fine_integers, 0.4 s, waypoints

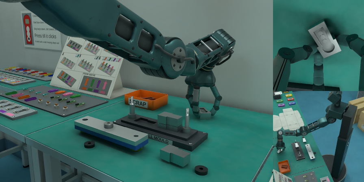R 496 414 23, 0 0 -100, 44 -90 0, 29, tips 0 -11 152, 40 23 153, -10 6 153. Base. Camera 194 -392 313, 11 96 -25, 99 -11 0
49604,41446,2280,-30586,-7106,-9,2899,0,-1133,15230,3976,2296,15277,-965,557,15274,0,0,0

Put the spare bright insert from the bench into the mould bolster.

49588,41451,2286,-30585,-7108,-6,791,0,471,14461,1763,988,14679,1105,-641,13947,3,0,2
